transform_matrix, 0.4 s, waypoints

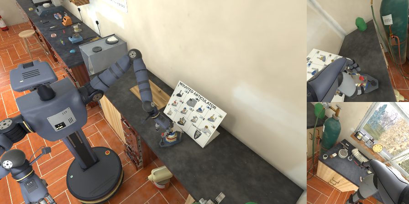R 473 -188 1169, 0 0 -100, 100 0 0, 96, tips 15 -12 123, 21 106 124, 4 106 125, -13 107 122, -28 104 102. L 462 460 1006, 1 0 -100, -91 -41 -1, 45, tips 15 -17 124, 23 -76 125, 6 -77 125, -10 -41 65, -22 -39 60. Base. Camera 925 10 1973, -54 43 -73, 64 77 -1
right matrix: 0.000 1.000 -0.001 0.473 1.000 0.000 0.000 -0.188 0.000 -0.001 -1.000 1.169; gripper: 0.096; thumb: 0.015 -0.012 0.123; index: 0.021 0.106 0.124; middle: 0.004 0.106 0.125; ring: -0.013 0.107 0.122; little: -0.028 0.104 0.102
left matrix: 0.406 -0.914 0.006 0.462 -0.914 -0.406 0.005 0.460 -0.002 -0.007 -1.000 1.006; gripper: 0.045; thumb: 0.015 -0.017 0.124; index: 0.023 -0.076 0.125; middle: 0.006 -0.077 0.125; ring: -0.010 -0.041 0.065; little: -0.022 -0.039 0.060
base: 0.000 0.000 0.000

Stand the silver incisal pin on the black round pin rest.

right matrix: 0.000 1.000 0.000 0.473 1.000 0.000 0.000 -0.189 0.000 0.000 -1.000 1.169
left matrix: 0.405 -0.914 0.005 0.428 -0.914 -0.405 0.006 0.445 -0.003 -0.007 -1.000 1.070; ring: -0.010 -0.040 0.066; little: -0.021 -0.039 0.060
